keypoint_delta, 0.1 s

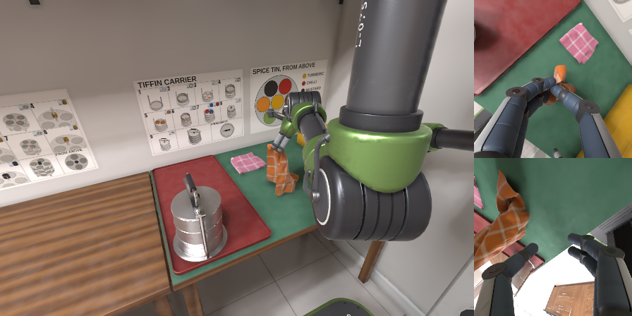R 333 453 638, -52 86 -2, 76 44 -48, 46, tips 0 -32 145, 12 31 147, -12 31 147. L 129 359 693, -28 89 35, 44 -20 87, 0, tips 0 4 146, 12 -4 146, -12 -5 148. Base. Camera 570, -2 50 87, 100 4 0

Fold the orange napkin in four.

R481500489502499519512507526t500500500i500500500m500500500 L500500500502499504498501496t500476486i500516492m500520489
